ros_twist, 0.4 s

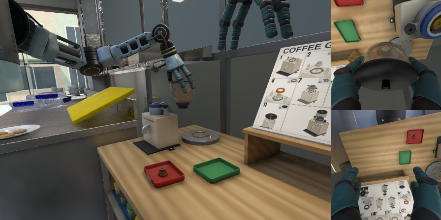R 565 -78 389, 0 0 -100, 0 100 0, 112, tips 19 -66 131, 19 66 131, -19 66 131, -19 -66 131. L 598 305 274, 35 -1 -94, 3 100 0, 89, tips 19 53 133, 19 -52 133, -19 -55 132, -19 57 132. Base. Camera 256 -387 324, 35 92 -18, 93 -36 -6

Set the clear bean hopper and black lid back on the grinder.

right_twist: {linear: {x: 0.000, y: 0.001, z: 0.000}, angular: {x: 0.00, y: 0.00, z: 0.00}}
right_gripper: {position: 0.112}
right_thumb: {thumb_x: 0.000, thumb_y: 0.000, thumb_z: 0.000}
right_index: {index_x: 0.000, index_y: 0.000, index_z: 0.000}
right_middle: {middle_x: 0.000, middle_y: 0.000, middle_z: 0.000}
right_ring: {ring_x: 0.000, ring_y: 0.000, ring_z: 0.000}
left_twist: {linear: {x: -0.117, y: 0.229, z: 0.065}, angular: {x: 0.00, y: -0.01, z: 0.30}}
left_gripper: {position: 0.074}
left_thumb: {thumb_x: 0.000, thumb_y: 0.000, thumb_z: 0.000}
left_index: {index_x: 0.000, index_y: 0.000, index_z: 0.000}
left_middle: {middle_x: 0.000, middle_y: 0.000, middle_z: 0.000}
left_ring: {ring_x: 0.000, ring_y: 0.000, ring_z: 0.000}
cmd_vel: {linear: {x: 0.000, y: 0.000}, angular: {z: 0.000}}
